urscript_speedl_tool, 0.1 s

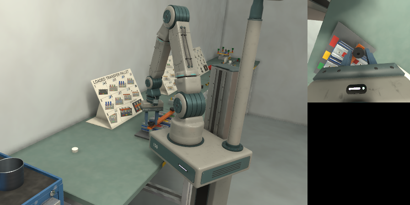R 25 596 1379, 0 100 0, -97 0 -25, 42. Base. Camera 691, 2 33 94, 100 -7 0

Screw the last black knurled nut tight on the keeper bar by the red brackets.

speedl(in_tool([0.000, 0.000, 0.000, 0.00, 0.00, 0.00]), a=5)
rq_move(159)
set_base([0.000, 0.000, 0.00])
